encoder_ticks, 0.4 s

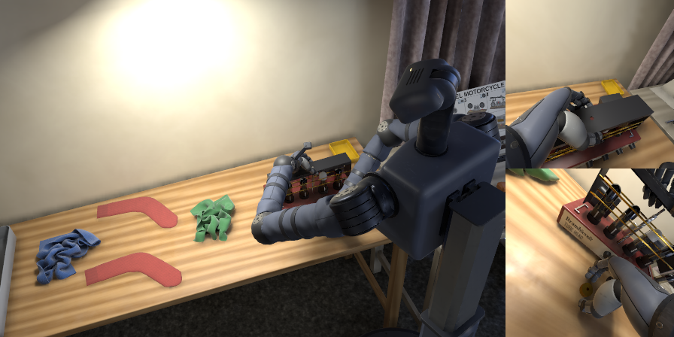R joints 64 1 -127 82 -151 74 -49, 445 15 16, 0 0 -100, 96 -28 0, 42, tips 15 18 124, 24 75 125, 6 75 125, -10 41 64, -22 39 58. L joints 50 23 -67 79 68 -37 35, 583 -47 198, -21 -60 -77, -94 33 0, 49, tips 16 -15 124, 21 -80 125, 4 -78 126, -12 -74 122, -27 -77 109. Torso joints 859. Base. Camera -535 829 1455, 66 -37 -66, -56 -82 -11
2778,2054,601,2983,331,2893,1496,42,15,18,124,24,75,125,6,75,125,-10,41,64,-22,39,58,2615,2311,1290,2943,2823,1632,2451,49,16,-15,124,21,-80,125,4,-78,126,-12,-74,122,-27,-77,109,859,0,0,2048

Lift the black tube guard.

2804,2064,611,3025,344,2915,1495,47,15,15,124,24,78,125,6,78,125,-10,40,66,-22,39,59,2691,2342,1325,3050,2811,1524,2559,34,17,-44,118,21,-64,123,4,-70,124,-12,-74,122,-28,-75,110,860,0,0,2048
